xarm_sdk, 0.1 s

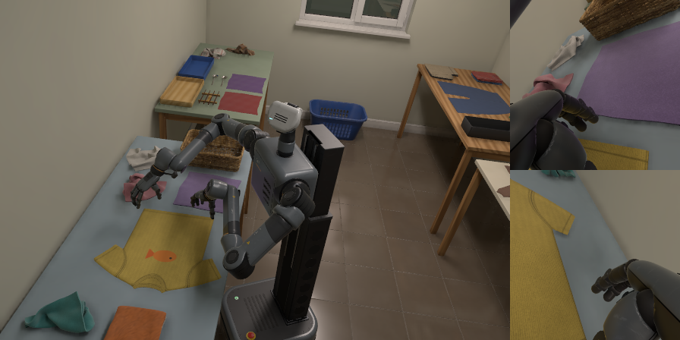R 553 -283 878, -1 -1 -100, 96 28 -1, 91, tips 17 -7 123, 28 100 125, 6 101 125, -17 101 121. L 316 -161 881, -1 -1 -100, -28 96 0, 91, tips 17 7 123, 28 -100 125, 6 -101 125, -17 -101 121. Base. Camera 692 1213 2098, -33 -75 -57, -94 34 9
right.set_servo_cartesian([553.0, -283.0, 878.2, -179.4, 0.5, 106.1])
right.set_gripper_position(807)
right.move_thumb(17.0, -7.4, 123.2)
right.move_index(28.4, 99.6, 124.8)
right.move_middle(5.6, 101.1, 124.6)
right.move_ring(-17.4, 100.6, 121.1)
left.set_servo_cartesian([316.5, -160.5, 880.8, -179.7, -0.5, -163.9])
left.set_gripper_position(806)
left.move_thumb(17.0, 7.3, 123.2)
left.move_index(28.4, -99.6, 124.8)
left.move_middle(5.6, -101.0, 124.6)
left.move_ring(-17.4, -100.7, 121.1)
base.move(0.0, 0.0, 0.0)

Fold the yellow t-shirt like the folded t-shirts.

right.set_servo_cartesian([553.6, -281.8, 870.1, -179.4, 0.5, 106.1])
right.set_gripper_position(624)
right.move_thumb(17.0, 4.7, 123.2)
right.move_index(27.4, 87.6, 124.8)
right.move_middle(5.6, 89.1, 124.6)
right.move_ring(-16.4, 88.6, 121.1)
left.set_servo_cartesian([316.6, -160.6, 872.7, -179.7, -0.6, -163.9])
left.set_gripper_position(626)
left.move_thumb(17.0, -4.7, 123.2)
left.move_index(27.4, -87.6, 124.8)
left.move_middle(5.6, -89.0, 124.6)
left.move_ring(-16.4, -88.7, 121.1)
